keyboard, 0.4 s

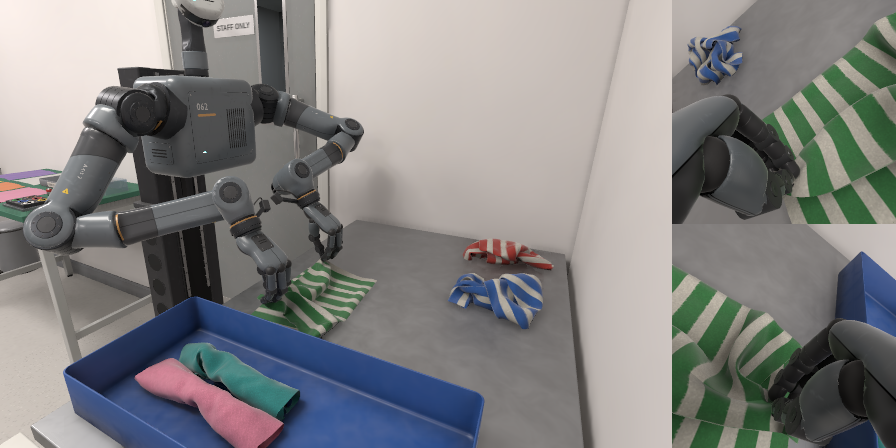R -135 393 697, -7 100 6, 79 9 -60, 0, tips 16 45 121, 24 56 124, 6 55 124, -13 51 121. L -37 393 896, -8 100 4, -89 -9 45, 0, tips 17 -50 119, 24 -56 124, 6 -58 125, -13 -52 121. Base. Camera 1260, 0 32 95, 100 0 0

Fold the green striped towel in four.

R> a13 f16 s1 k2 e10 l2 L> a16 f16 w7 k1 q2 l2
